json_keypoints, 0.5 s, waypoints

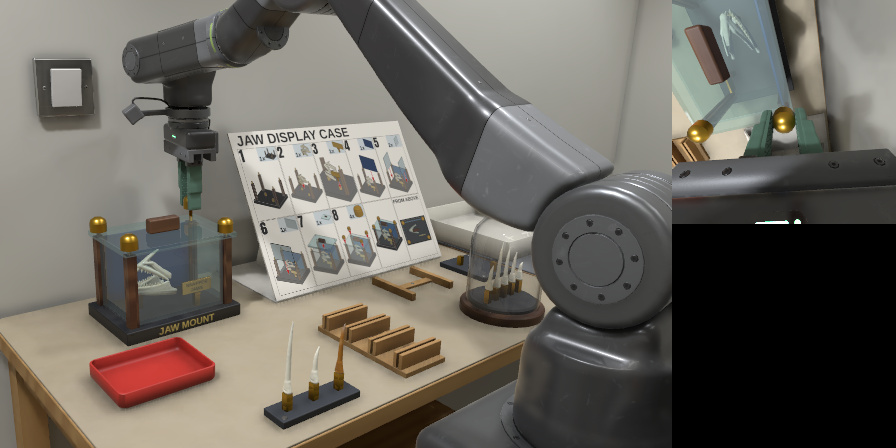R 772 15 165, 0 0 -100, 99 -15 0, 24. Base. Camera -178 545 436, 72 -64 -27, -66 -75 4
{"arm": {"points": [772.2, 15.4, 284.8, 750.2, 18.1, 164.9, 793.4, 11.7, 164.7]}, "base": [0.0, 0.0, 0.000]}

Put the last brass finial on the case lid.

{"arm": {"points": [771.8, 15.9, 275.0, 753.6, 18.0, 155.1, 789.1, 12.8, 155.0]}, "base": [0.1, 0.1, 0.000]}
